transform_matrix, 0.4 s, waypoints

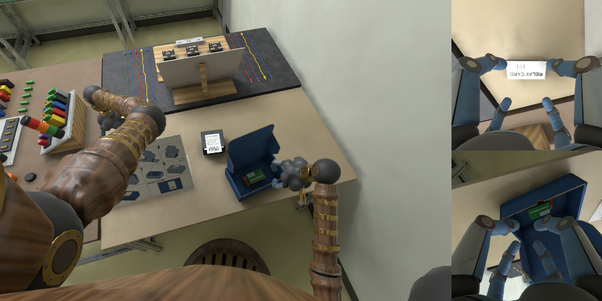R 497 -165 175, 31 28 -91, 47 79 40, 48, tips 0 -33 178, 33 0 179, 0 34 179, -34 0 179. L 640 648 92, 0 0 -100, -64 -77 0, 108, tips 0 64 179, 64 0 179, 0 -64 179, -64 0 179. Base. Camera 102 13 1019, 49 8 -87, 16 -99 0
right matrix: -0.827 0.471 0.308 0.497 0.552 0.785 0.281 -0.165 -0.110 0.402 -0.909 0.175; gripper: 0.048; thumb: 0.000 -0.033 0.178; index: 0.033 0.000 0.179; middle: 0.000 0.034 0.179; ring: -0.034 0.000 0.179
left matrix: 0.769 -0.640 0.001 0.640 -0.640 -0.769 0.001 0.648 0.000 -0.001 -1.000 0.092; gripper: 0.108; thumb: 0.000 0.064 0.179; index: 0.064 0.000 0.179; middle: 0.000 -0.064 0.179; ring: -0.064 0.000 0.179
base: 0.000 0.000 0.000

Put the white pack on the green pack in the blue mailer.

right matrix: -0.827 0.471 0.309 0.497 0.552 0.785 0.282 -0.165 -0.109 0.403 -0.908 0.176; thumb: 0.000 -0.034 0.178; ring: -0.034 0.001 0.179
left matrix: 0.769 -0.640 0.001 0.641 -0.640 -0.769 0.001 0.647 0.000 -0.001 -1.000 0.019; index: 0.064 0.000 0.180; middle: 0.000 -0.064 0.180
